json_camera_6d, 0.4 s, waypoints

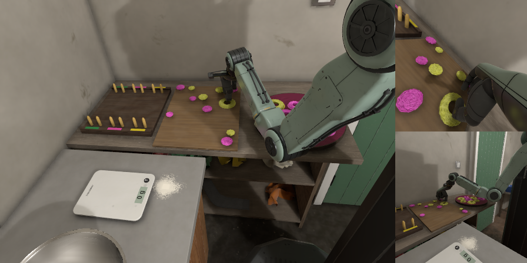R 130 -157 1094, 8 75 66, -8 -65 75, 13, tips 22 34 129, 23 79 131, 8 53 90, -13 48 80. Base. Camera 642, -8 -75 -66
{"arm": {"position": [0.130, -0.157, 1.094], "rotation": [-0.993, 0.114, -0.007, -0.080, -0.651, 0.755], "gripper": 0.013, "thumb": [0.022, 0.034, 0.129], "index": [0.023, 0.079, 0.131], "middle": [0.008, 0.053, 0.090], "ring": [-0.013, 0.048, 0.080]}, "base": [0.000, 0.000, 0.000]}

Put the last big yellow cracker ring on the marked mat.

{"arm": {"position": [0.132, -0.143, 1.106], "rotation": [-0.993, 0.114, -0.007, -0.080, -0.652, 0.754], "gripper": 0.013, "thumb": [0.022, 0.033, 0.129], "index": [0.023, 0.079, 0.131], "middle": [0.008, 0.053, 0.090], "ring": [-0.013, 0.048, 0.079]}, "base": [0.000, 0.000, 0.000]}
